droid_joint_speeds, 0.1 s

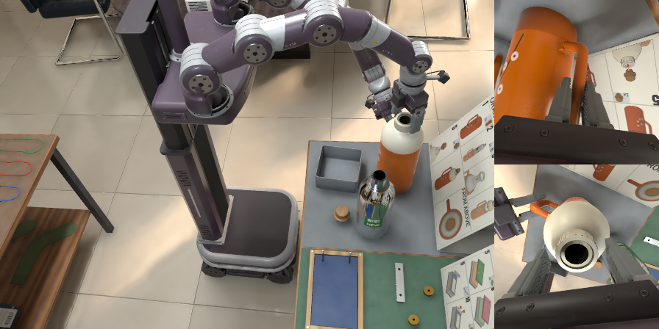R joints -11 64 5 60 0 51 159, 594 -90 311, 1 0 -100, 52 -85 1, 80. L joints -5 93 8 55 -70 -40 29, 608 10 130, 45 -64 -62, 82 58 -1, 19. Torso joints 917. Base. Camera 423 -1042 1344, -20 58 -79, 98 16 -13

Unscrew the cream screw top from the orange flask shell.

[0.01, 0.11, -0.02, -0.09, 0.00, 0.04, 0.00, 0.15, 0.00, 0.00, 0.00, 0.00, 0.00, 0.00, 0.01, 0.92, 0.000, 0.000, 0.000, 0.00]
